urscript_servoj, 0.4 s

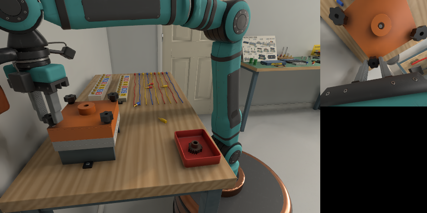R joints -39 7 85 0 88 -45, 584 420 147, 0 0 -100, -99 11 0, 30. Camera 273 731 349, 14 -88 -45, -99 -15 -1
servoj([-0.6765, 0.1222, 1.4770, -0.0002, 1.5371, -0.7874])
rq_move(185)

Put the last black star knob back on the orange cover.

servoj([-0.6752, 0.1219, 1.4786, 0.0002, 1.5379, -1.4094])
rq_move(151)
